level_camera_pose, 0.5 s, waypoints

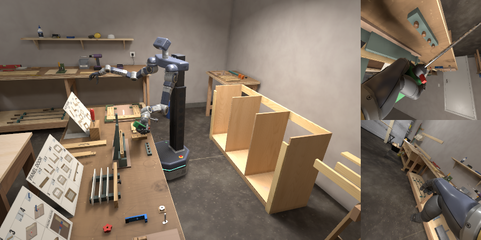R -953 689 2443, -37 93 3, -89 -37 26, 76, tips 15 1 125, 21 92 125, 4 92 126, -13 93 122, -27 91 108. L -226 756 1418, 31 -19 -93, 47 -82 32, 0, tips 16 -36 119, 20 -50 123, 5 -43 120, -12 -48 119, -29 -63 109. Base. Camera 924, 1 42 91, 100 -3 0
R262672861463593503411463526076t500500500i500500500m500500500r500500500l500500500 L443689605531481407547418532000t500500500i500500500m500500500r500500500l500500500 B500500500

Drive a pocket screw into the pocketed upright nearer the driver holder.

Rl499503499 L427671625513495401588454514000t501474489i500516493l501501500
